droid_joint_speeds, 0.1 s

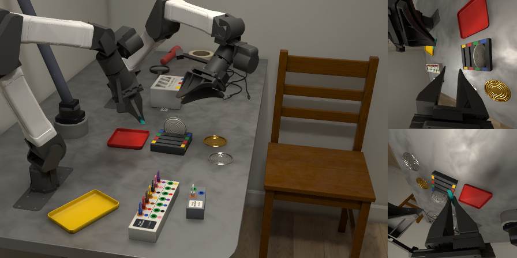R joints 55 -21 125 49 92 -61, 249 -103 121, 28 35 -89, -84 -36 -40, 8. L joints 29 44 52 90 42 -5, 340 3 147, -42 -62 -66, 33 58 -75, 30. Camera 594 -1229 656, -16 89 -43, 98 18 2

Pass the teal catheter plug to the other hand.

[0.09, 0.02, 0.00, -0.12, -0.05, -0.60, 1.00, 0.11, 0.10, -0.07, 0.00, -0.18, -0.01, 0.63]
